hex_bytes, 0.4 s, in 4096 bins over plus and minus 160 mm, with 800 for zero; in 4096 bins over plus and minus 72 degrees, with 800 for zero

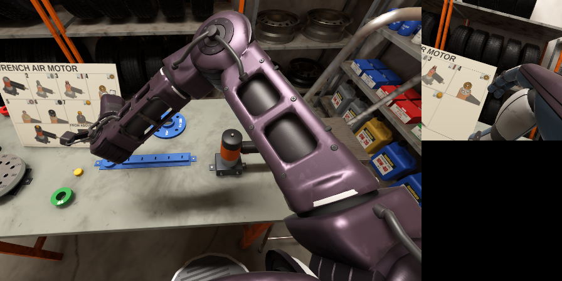R -286 353 372, -52 72 46, 3 -52 85, 60, tips 12 3 105, 20 76 105, 5 76 106, -8 34 55, -18 33 49. Base. Camera 582, 0 79 61, 100 0 0

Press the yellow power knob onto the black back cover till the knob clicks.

8B680C8927DB82D7DA40F800800800800800800800800800800800800800800800800800800
